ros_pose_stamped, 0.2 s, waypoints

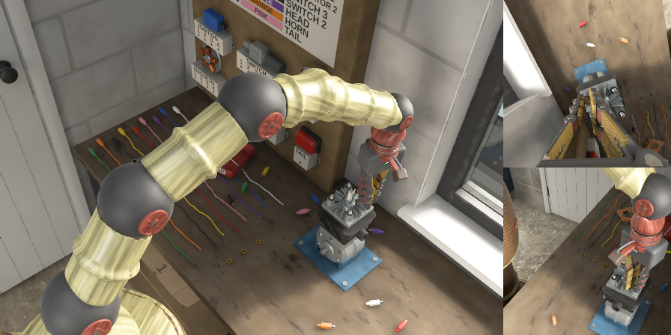R 616 -414 257, 1 1 -100, -64 76 0, 12. Base. Camera -320 -410 1306, 65 21 -73, 32 -95 2
pose: {position: {x: 0.6162, y: -0.4142, z: 0.2566}, orientation: {x: -0.343, y: 0.939, z: 0.003, w: 0.005}}
gripper: {position: 0.0120}
base: {forward: 0.0000, left: 0.0000, turn_left: 0.000}

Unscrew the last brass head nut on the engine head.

pose: {position: {x: 0.6176, y: -0.4154, z: 0.2564}, orientation: {x: -0.549, y: 0.836, z: -0.001, w: 0.005}}
gripper: {position: 0.0002}
base: {forward: 0.0001, left: 0.0000, turn_left: 0.000}
